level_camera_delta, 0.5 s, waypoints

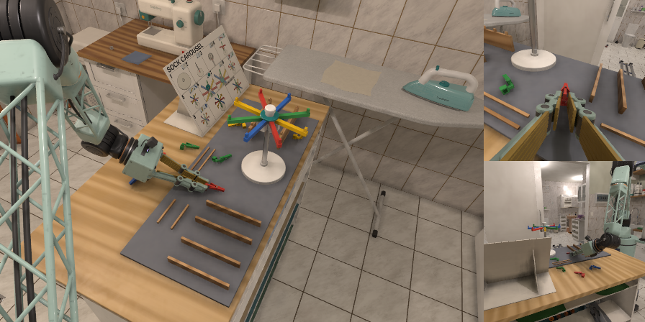R -111 850 718, 86 50 -8, -10 0 -100, 14. Base. Camera 1726, 2 72 70, 100 -3 0

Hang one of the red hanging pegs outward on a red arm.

R504459521490497508486 B500500500
